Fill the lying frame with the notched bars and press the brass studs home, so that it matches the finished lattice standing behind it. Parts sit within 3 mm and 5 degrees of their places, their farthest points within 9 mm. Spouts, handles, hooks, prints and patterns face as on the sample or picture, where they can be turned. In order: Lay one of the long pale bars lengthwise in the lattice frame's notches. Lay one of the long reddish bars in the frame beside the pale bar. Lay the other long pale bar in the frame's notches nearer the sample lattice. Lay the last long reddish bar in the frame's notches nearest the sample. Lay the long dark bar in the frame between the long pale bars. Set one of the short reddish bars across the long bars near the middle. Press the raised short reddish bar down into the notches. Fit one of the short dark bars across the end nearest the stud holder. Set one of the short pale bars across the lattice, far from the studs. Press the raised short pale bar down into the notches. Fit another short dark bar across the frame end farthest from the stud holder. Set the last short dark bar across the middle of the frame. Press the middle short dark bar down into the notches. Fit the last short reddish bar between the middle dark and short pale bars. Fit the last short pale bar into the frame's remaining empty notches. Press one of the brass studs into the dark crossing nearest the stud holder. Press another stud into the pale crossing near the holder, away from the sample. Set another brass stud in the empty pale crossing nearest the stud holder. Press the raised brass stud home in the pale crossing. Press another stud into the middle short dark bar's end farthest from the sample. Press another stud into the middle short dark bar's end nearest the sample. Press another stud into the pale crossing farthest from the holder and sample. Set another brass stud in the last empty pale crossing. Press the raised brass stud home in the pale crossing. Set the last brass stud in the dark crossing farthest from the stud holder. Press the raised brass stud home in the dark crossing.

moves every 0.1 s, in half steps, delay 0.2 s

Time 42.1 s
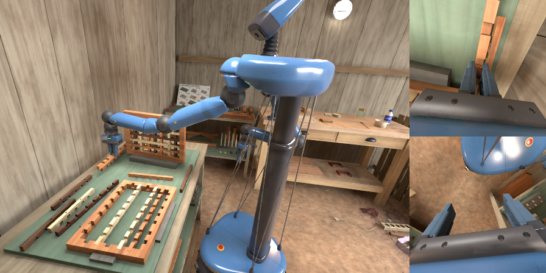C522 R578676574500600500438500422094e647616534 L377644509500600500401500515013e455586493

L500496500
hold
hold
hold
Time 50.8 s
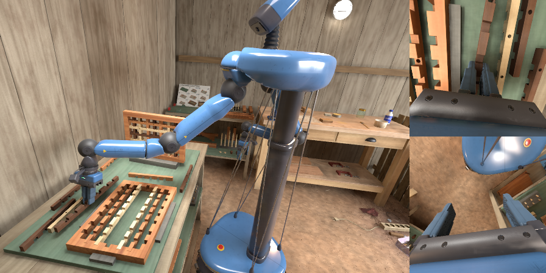C522 R578671574500600500438500422094e647611534 L387650418495598480403500525013e466595454

L592482476500494498500
L600490472500494498500
L604498472500494498500
L602504472500494498500
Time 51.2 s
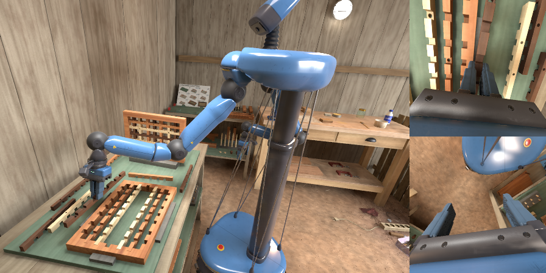C522 R578671574500600500438500422094e647611534 L401642414495598480402499522013e476605454

L596514474500494498500
L588522476500494500500
L568522482
L542518488500498498500
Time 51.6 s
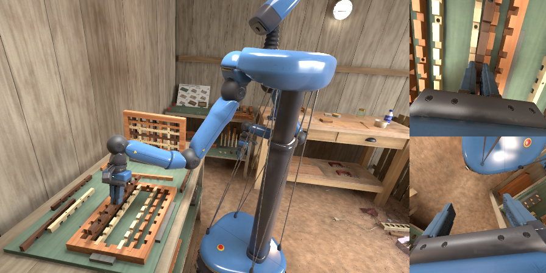C522 R578671574500600500438500422094e647611534 L423643408496598479402500518013e491615454

L520510494500498498500
hold
L500500500
hold
